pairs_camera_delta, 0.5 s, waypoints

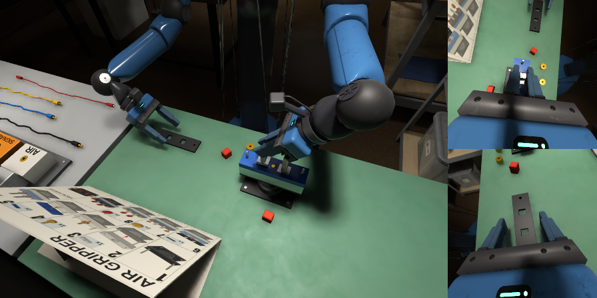R -173 -56 739, 75 60 28, -41 75 -52, 68. L 90 -3 527, -52 27 81, 41 -75 52, 15. Base. Camera 1433, -8 -60 -80

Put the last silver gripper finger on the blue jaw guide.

L: position x=+0 y=+6 z=+8 rotation rx=-0.2 ry=-0.3 rz=+0.3 grip=-15 | base forward=+0 left=+0 turn_left=+0.0
